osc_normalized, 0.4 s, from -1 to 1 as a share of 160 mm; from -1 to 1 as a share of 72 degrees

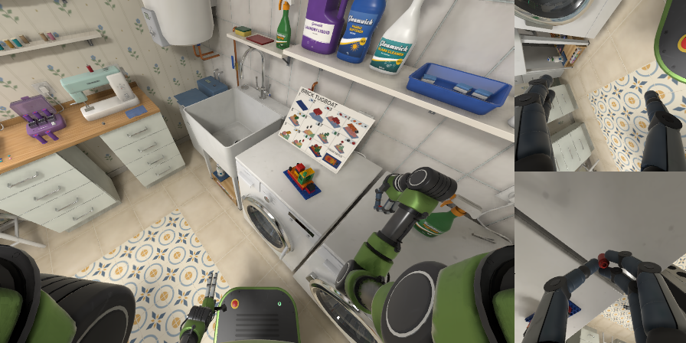R 434 -473 969, -7 -3 -100, -100 1 7, 1, tips 0 -9 145, 12 15 147, -12 4 146. L 202 220 512, 72 0 -69, -69 0 -72, 126, tips 0 75 145, 12 -74 147, -12 -74 147. Base. Head 0 52. Camera 107 -1 1595, 62 0 -78, 0 -100 0

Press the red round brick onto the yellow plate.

[0.465, 0.542, 0.113, -0.012, 0.016, 0.189, 1.00, 0.000, 0.000, 0.000, 0.000, 0.000, 0.000, 0.000, 0.000, 0.000, 0.000, 0.000, 0.000, 0.000, 0.000, 0.000, -1.00, 0.000, 0.000, 0.000, 0.000, 0.000, 0.000, 0.000, 0.000, 0.000, 0.000, 0.000, 0.000, 0.000, 0.000]
